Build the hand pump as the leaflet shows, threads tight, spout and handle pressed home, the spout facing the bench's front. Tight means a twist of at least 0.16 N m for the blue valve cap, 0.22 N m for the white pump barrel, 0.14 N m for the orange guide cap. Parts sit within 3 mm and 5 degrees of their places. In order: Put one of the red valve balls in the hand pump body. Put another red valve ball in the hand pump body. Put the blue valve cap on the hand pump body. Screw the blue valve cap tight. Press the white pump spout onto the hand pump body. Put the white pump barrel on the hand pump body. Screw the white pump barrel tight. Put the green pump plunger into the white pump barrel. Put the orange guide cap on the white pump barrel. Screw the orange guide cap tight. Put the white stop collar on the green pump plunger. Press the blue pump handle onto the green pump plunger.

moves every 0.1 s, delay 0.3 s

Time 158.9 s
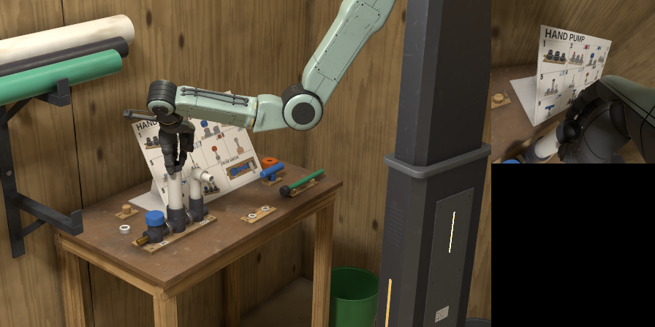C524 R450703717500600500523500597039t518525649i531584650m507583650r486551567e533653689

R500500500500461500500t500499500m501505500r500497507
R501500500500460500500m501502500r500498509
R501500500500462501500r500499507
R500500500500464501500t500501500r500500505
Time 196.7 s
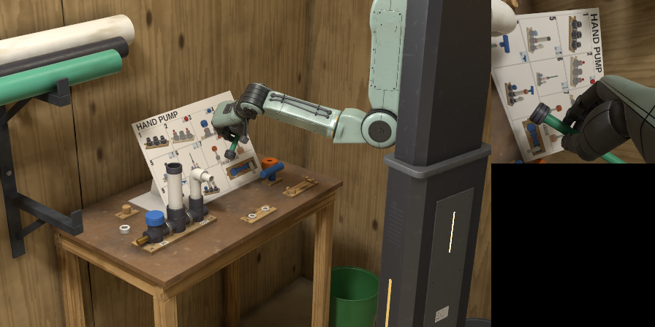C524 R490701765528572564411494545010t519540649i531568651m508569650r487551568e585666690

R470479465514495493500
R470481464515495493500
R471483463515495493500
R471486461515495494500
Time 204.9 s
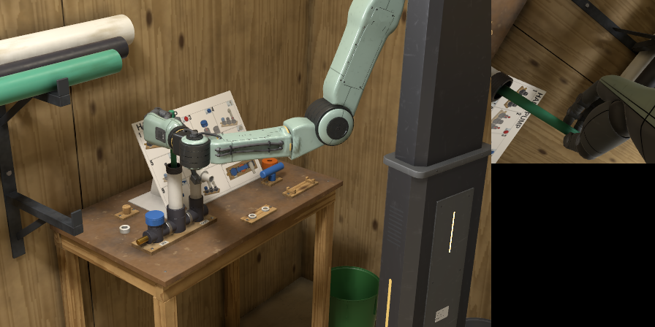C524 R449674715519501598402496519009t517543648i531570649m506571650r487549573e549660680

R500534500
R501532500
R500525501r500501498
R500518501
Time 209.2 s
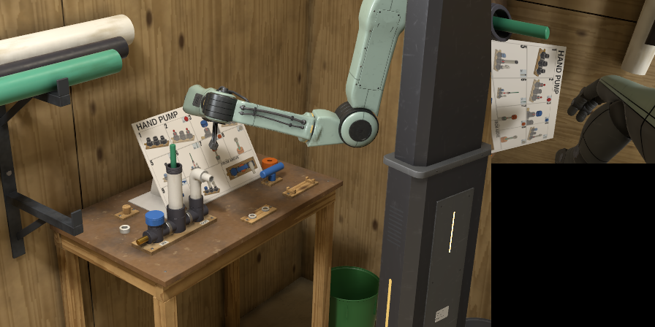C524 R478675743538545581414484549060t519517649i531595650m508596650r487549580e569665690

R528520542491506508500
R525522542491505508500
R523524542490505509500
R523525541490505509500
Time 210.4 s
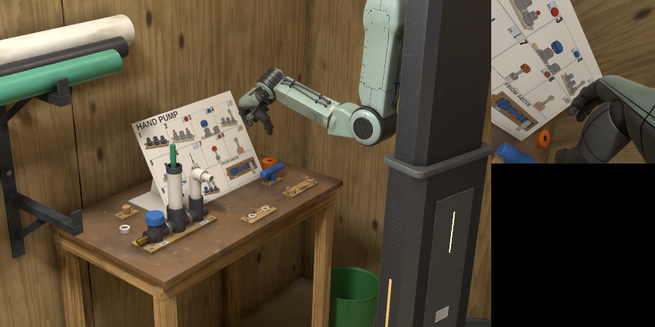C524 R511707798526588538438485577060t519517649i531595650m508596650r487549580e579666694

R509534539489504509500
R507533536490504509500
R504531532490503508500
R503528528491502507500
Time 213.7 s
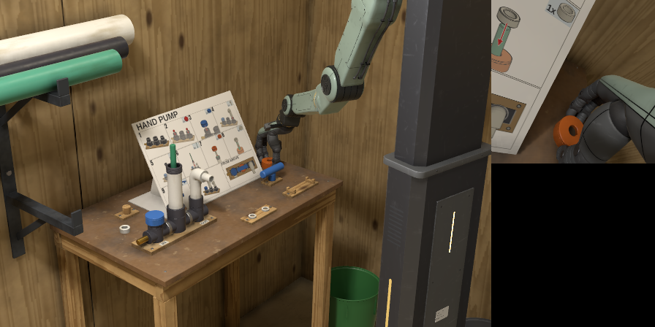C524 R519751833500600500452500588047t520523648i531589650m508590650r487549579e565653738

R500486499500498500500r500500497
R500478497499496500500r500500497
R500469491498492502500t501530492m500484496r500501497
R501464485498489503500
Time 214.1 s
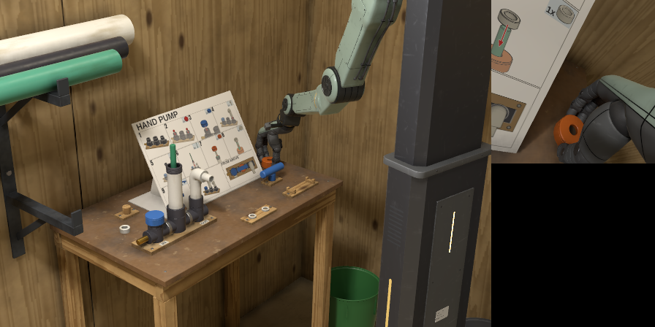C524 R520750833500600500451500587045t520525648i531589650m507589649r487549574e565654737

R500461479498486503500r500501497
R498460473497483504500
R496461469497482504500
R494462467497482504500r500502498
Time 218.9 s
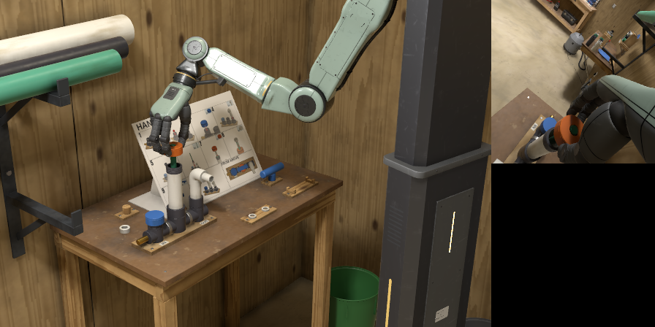C524 R450690717497600502440500420045t519525648i530588650m507589650r487552567e541656709

R500508500499500499500
R501514500t503530493m499484495
R501519499499500499500
R501519499499500499500
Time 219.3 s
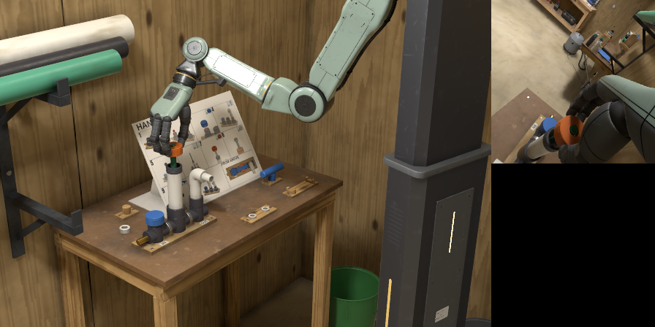C524 R450691717497600502440500420045t517524648i531588650m509589650r487552567e541656709

R500515499
R500510500500500499500
R501505500
R500502500500505500500
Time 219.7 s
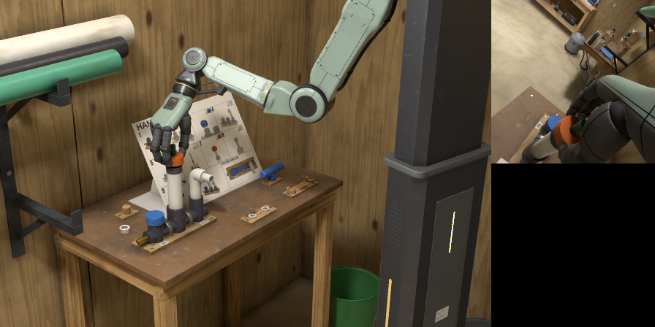C524 R450698717499600500440500420045t517524649i531588650m508589650r487552567e542656709

R500502500500512500500
R500502500500523500500t504530492
R500502500500532500500
R500502499500535500500
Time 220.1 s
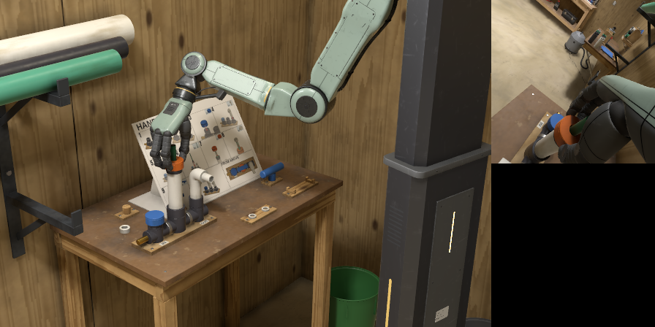C524 R450701717500600500437500422045t518524649i531588650m508589650r487552567e543656709

R500502499500535500500
R500502499500534500500
R500502499501533501500
R500502499501532501500
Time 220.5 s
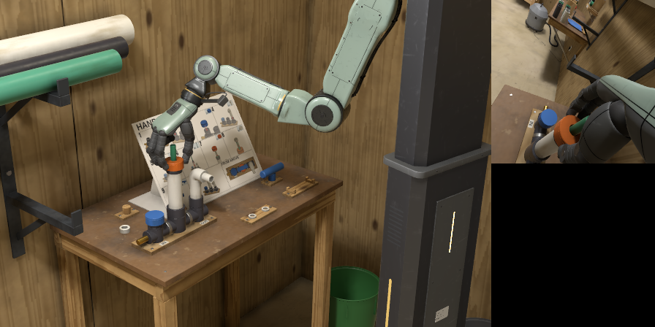C524 R450701716500600500410500455045t518524649i531588650m508589649r487552567e553661703

R500502499500532500500
R500502499500532500500
R500502499500531500500
R500501499500531500500
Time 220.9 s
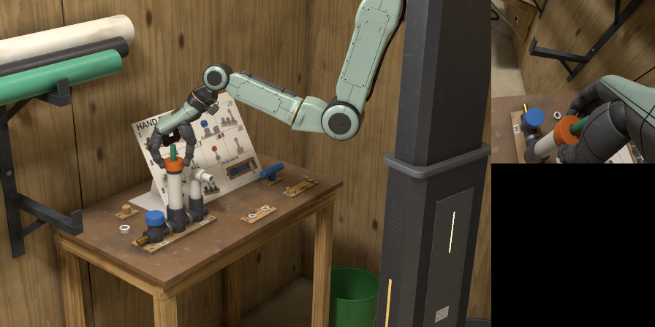C524 R450701716500600500400500505045t518524649i531588650m508589649r487552567e561664697

R500501499501532500500
R499502499501533500500
R499501499500534500500
R499501499500535499500
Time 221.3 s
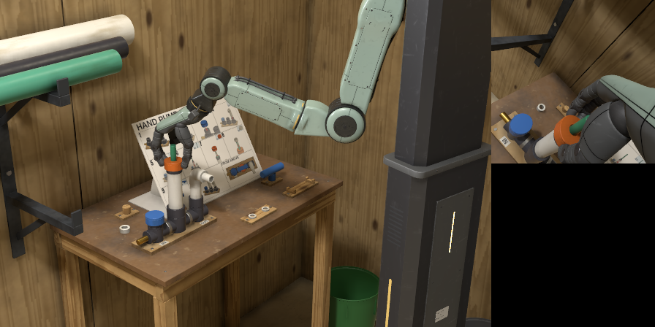C524 R450701716500600499414500550045t518525649i531588650m508589649r487552567e561664694

R499501499500535499500
R499501499500535500500
R499501500500536500500
R499501500500535499500
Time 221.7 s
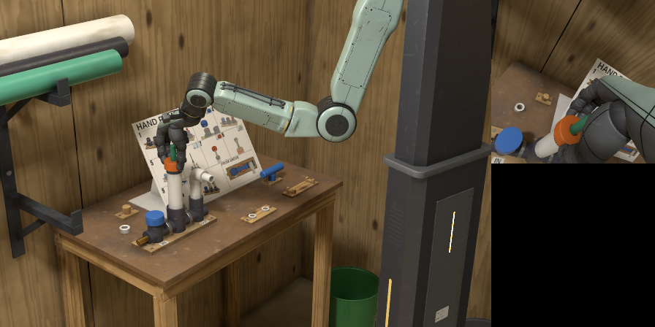C524 R450701716500600500450500586045t518525648i531588650m508589649r487552567e553662691

R499501499500528499500
R499501499500520499500
R500500499500511500500
hold
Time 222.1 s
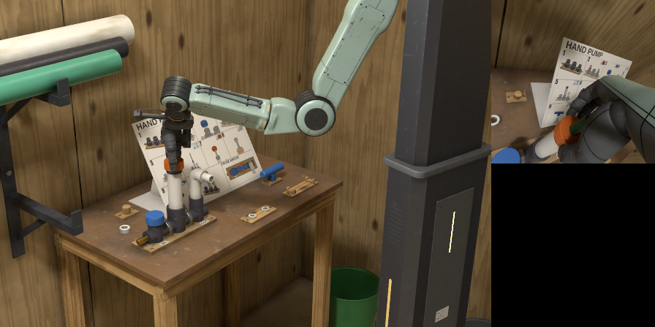C524 R449701716499600500501500600045t518525648i531588650m508589649r487552567e539656689

Rt505530492m500483495
hold
R499501499t503522495i499489498m500487496
Rt500508499i499496499m500496499
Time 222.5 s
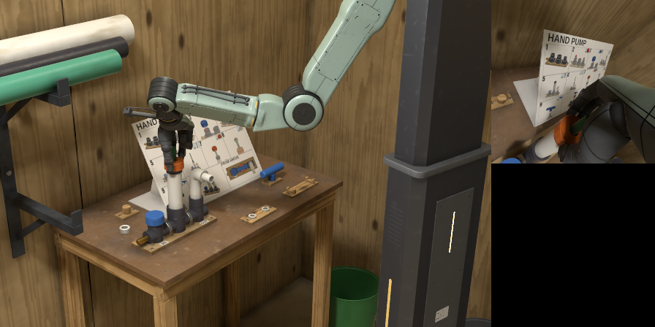C524 R449701716500600500520500598045t518525648i531588650m508589649r487552567e533654689

Rt499500500i500501500m500501500
R499501499500499500500t499499500
R499501500500496500500
R500501500500490500500t500499500i500501500m500501500
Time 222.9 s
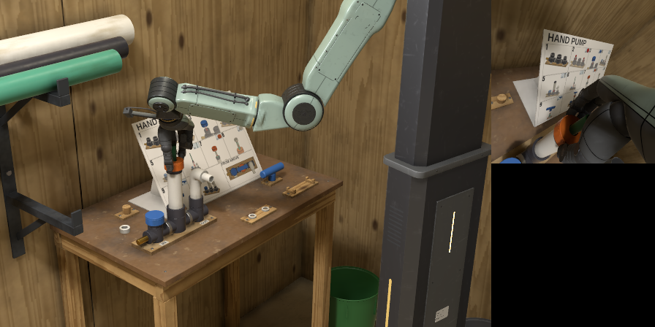C524 R449701716500600500520500598046t519524649i531589650m508590650r487552567e533654689

R500500499500483500500t500497500i500502500m500502500
R500500499500473500500t500496500i500504500m500503500
R501500500500464500500m500503500
R502500500500461500500i500501500r500500501
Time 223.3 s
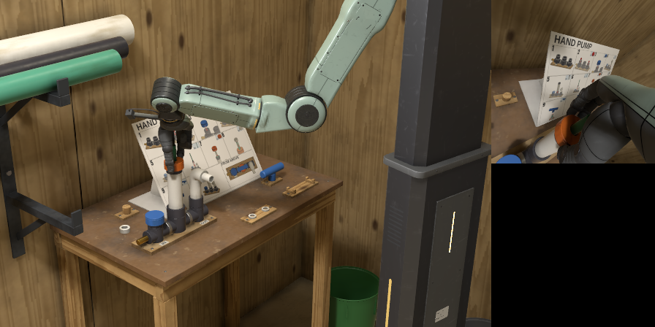C524 R449701716500600500509500600050t518522649i531591650m508592650r487552567e535655689

R502499501500461501500i500499500m500499500r500498506
R501500501499463501500t501500500
R501500501499466501500r500499506
R500500501500467501500r500499506
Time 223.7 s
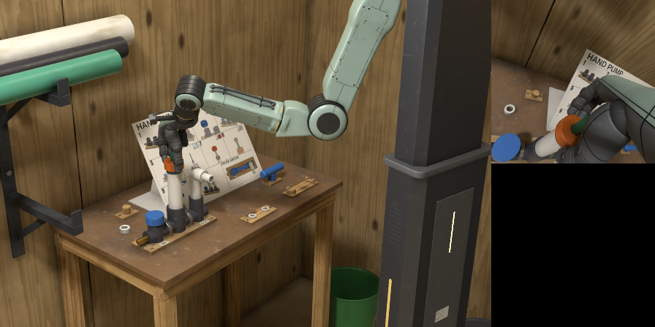C524 R450701716501600500456500590056t518519649i531594650m508595650r487552568e549660691

R500500501500469501500r500499506
R501500501499470501500
R501500501499470500500r500499502
R500500501500470500500
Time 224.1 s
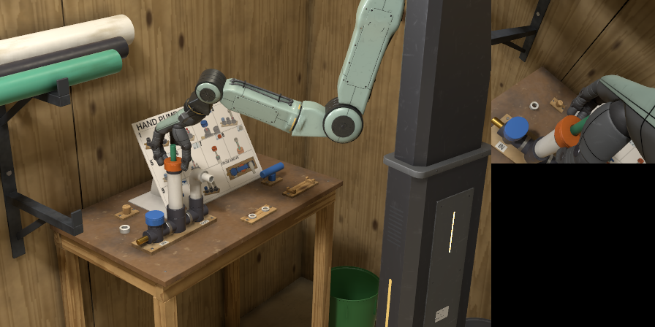C524 R450701716501600500416500555055t519519649i531593650m508594650r487549576e560664693

R499500501500470501500
R500500501499469500500
R500500501499469500500
R500500501499468500500
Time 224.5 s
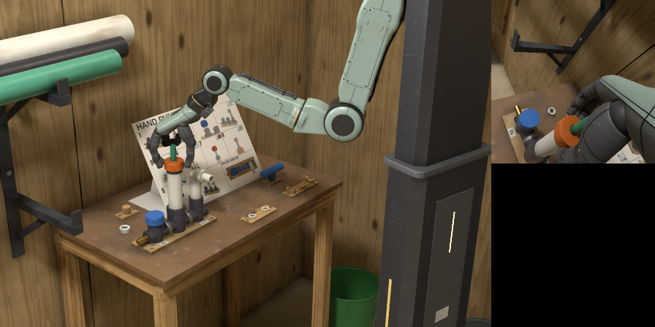C524 R450701716500600501401500511055t519519649i531593650m508594650r487548579e562664696

R500500500500466500500
R500500500500464500500
R500500501500462499500
R500500501500460499500
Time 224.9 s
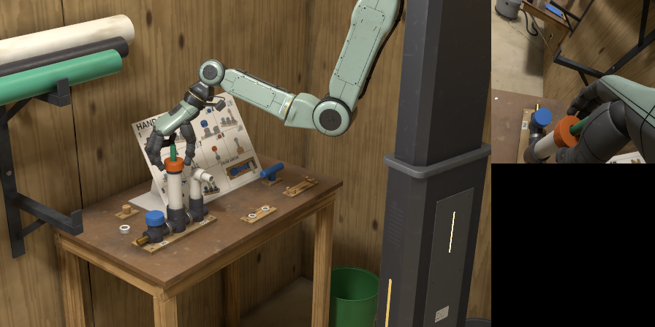C524 R450701716500600500407500462055t519519649i531593650m508594650r487548579e556662701

R500500501499459499500
R500500500499459499500
R500499500500459499500
R500499499500461499500
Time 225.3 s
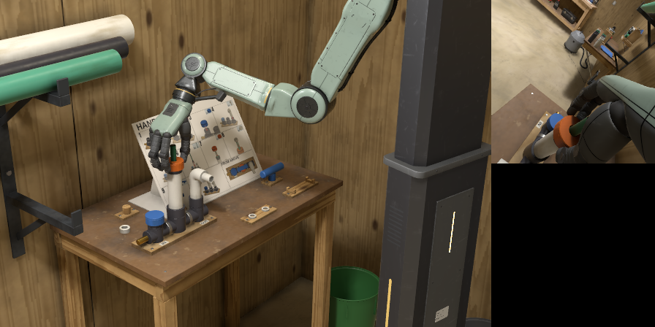C524 R450701716499600500445500416055t519519649i531593650m508594650r487548579e542656709

R500499499500469499500
R500499500500478499500
R500499500501489499500
R501500500501497500500
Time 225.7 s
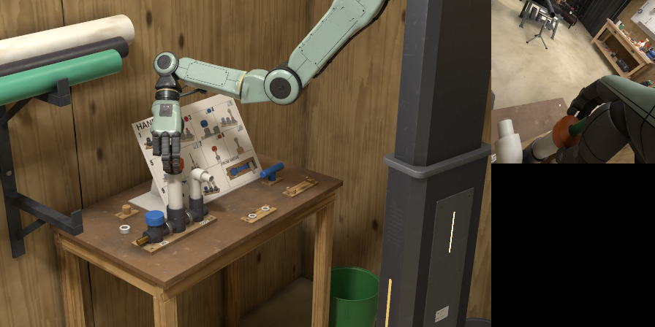C524 R450701716499600499502499400055t519519649i531593650m508594650r487548579e525646715

hold
hold
Rt500502500i500498500m500498500
R500499501t500505500i500495500m500495500
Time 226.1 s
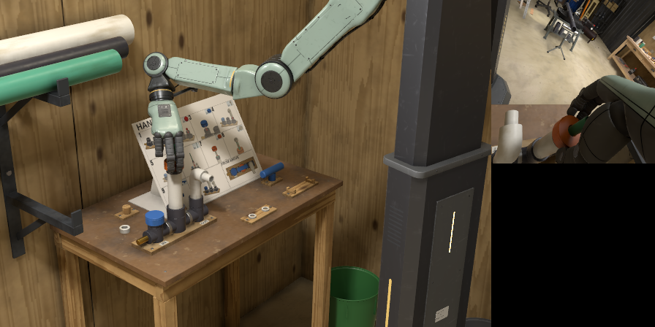C524 R450701716500600500517500402055t519519649i531593650m508594650r487548579e520641715

R500499501500502500500
R500500500500504500500t500499500i500495500m500495500
R500500499500509500500t501510499m500496499
R500500500500516500500t503533492i498486497m500487496r500501497
R500500501500526500500t506553480i497476493m499479491r500500496
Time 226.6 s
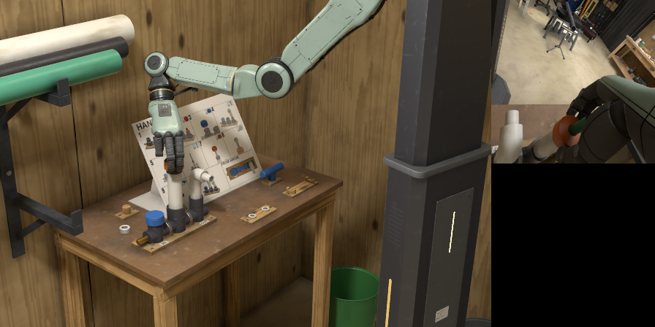C524 R450701717500600500516500401049t519521649i531589650m508590650r487548579e520642715

R500500500500534500500t506552479i497475492m499478491
R501500499500537500500t505548482i497474493m500477492r500500497
R500500499500538500500t504542486i497477494m500480494r500500497
R500500498500538501500t503536489i498481496m500484495r500500497
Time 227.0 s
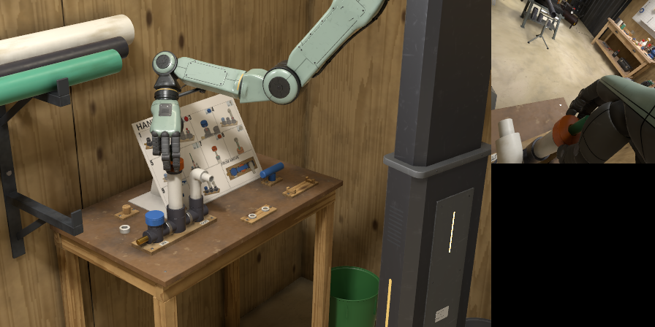C524 R450701717500600500490500400045t519524648i531588650m508587649r487549577e527647714

R500500499500537501500t503529493i498485497m500487497r500501497
R500500499500537500500t502522495i499489498m501491497r500501497
R499500499501537500500t501514498i499492499m501494499r500501497
R499500499501535500500t502511498i499494499m500496499r500501497
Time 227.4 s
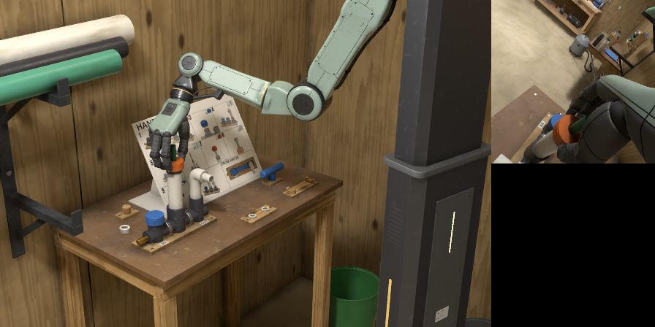C524 R450701717500600500437500422044t519524649i531588650m507587649r487548573e542656709

R500500499501534501500t502509498i499495499
R500500499501532501500t502513498i499494499r500501498
R500500499501530500500t503519496i499491498m500493498r499501499
R499500500501530500500t504529494i498486498m500488497r500501500
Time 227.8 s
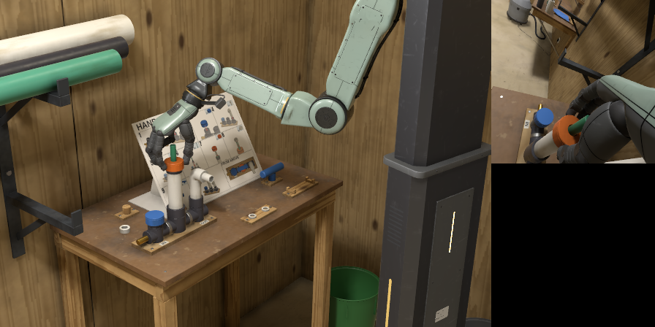C524 R450701717501600499405501468046t518522649i531588650m508587650r487550569e555662701

R499500500501530500500t505535491i498483496m500485495
R500500499500530500500t504534491
R499500500500530500500t504532492i498484496m500487496
R499500500501531499500t504528494i498486497m500488497
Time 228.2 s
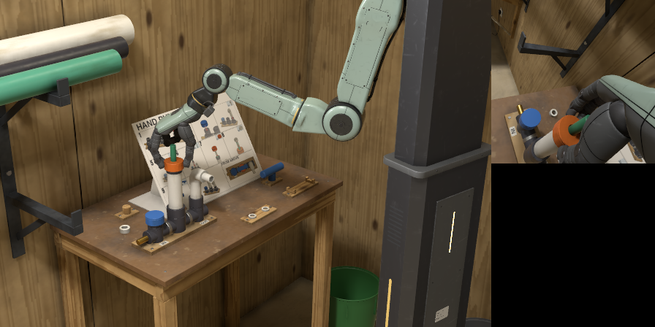C524 R450701717500600499401500516046t519522648i531587650m508587649r486551568e561664696

R499500499501532499500t504526494i498488497m500490497r499500499
R499500500501533499500t503523496i498489498m500491498
R499500500501534499500t503520496i498491498m500493498
R499500500501536499500t503519496
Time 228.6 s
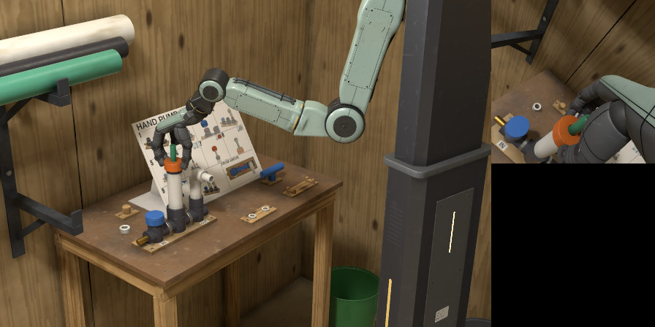C524 R450701717499600499419500559045t519523649i531587650m508587649r487551568e560664694

R499500500500537499500
R499500500500537499500t503521496i499490498
R499499500501536499500t503526495i499488498m500490498
R499499500501529499500t504529493i498486497m500489497
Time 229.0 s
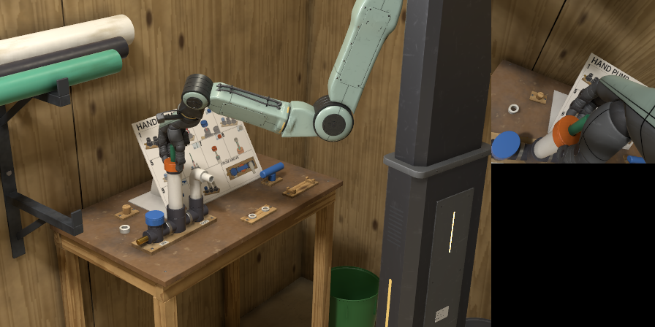C524 R450701717499600500460500592046t519522649i531588650m508587650r486551567e551661691

R499499500500520499500t504530493i498486497m500488497
R499499501500510499500t504528494m500489497
R499499501500503499500t504526494i498487497
hold
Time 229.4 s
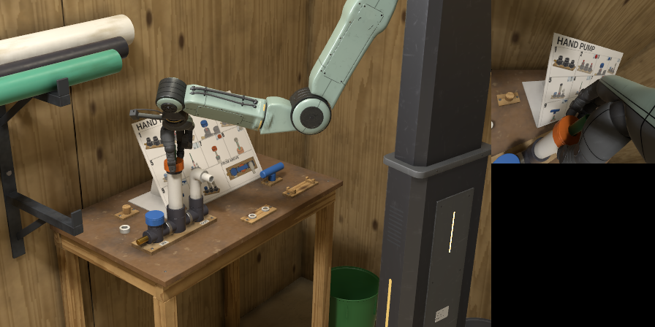C524 R450701717499600500511500599045t519523649i531587650m508587650r486551567e537655689

Rt504524495i499488498m500491497
Rt503517497i499492498m500494498
Rt501505500i500498500m500498500
Rt500499500i499500500m500501500
